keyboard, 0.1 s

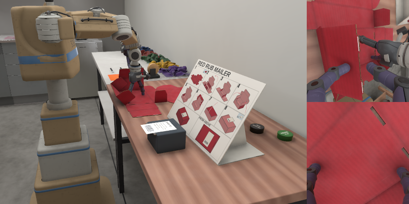R -95 487 1382, 0 100 1, -49 1 -87, 126, tips 0 -73 146, 0 76 145. L -128 351 1506, 22 80 -55, 17 -59 -79, 28, tips 0 23 146, 0 -21 147. Base. Camera 502, 0 35 94, 100 0 0

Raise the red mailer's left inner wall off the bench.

R> x8 L> a6 f1 w20 k1 x2
